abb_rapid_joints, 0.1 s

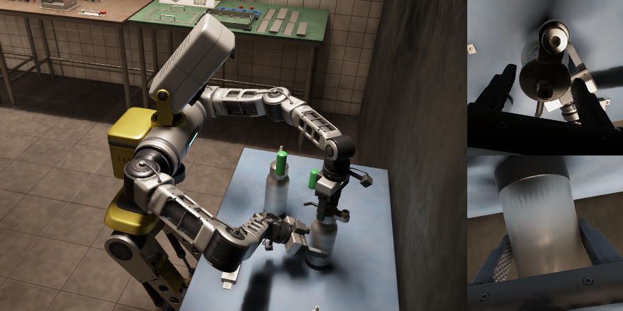R joints 85 31 -121 110 -5 -58 111, 528 -51 78, 85 31 -42, -34 94 0, 77. L joints 104 -8 -101 45 109 -91 -153, 529 -50 219, 0 0 -100, -42 -91 0, 70. Torso joints 355. Base. Camera 477 -1030 1050, -19 80 -57, 97 25 3
T_ROB_R: MoveAbsJ [84.6,30.9,-121.0,110.5,-5.5,-57.9,110.5], vmax, fine, tool0;
T_ROB_R: g_MoveTo 76.9;
T_ROB_L: MoveAbsJ [104.1,-7.5,-101.0,45.0,109.0,-90.8,-153.2], vmax, fine, tool0;
T_ROB_L: g_MoveTo 69.6;
Set_torso [354.6];
Set_base [0.0,0.0,0.0];

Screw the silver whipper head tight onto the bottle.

T_ROB_R: MoveAbsJ [84.6,30.8,-121.0,110.3,-5.5,-58.0,110.5], vmax, fine, tool0;
T_ROB_R: g_MoveTo 66.9;
T_ROB_L: MoveAbsJ [108.0,-9.1,-103.0,41.6,113.6,-93.0,-133.7], vmax, fine, tool0;
Set_base [0.1,0.0,0.0];
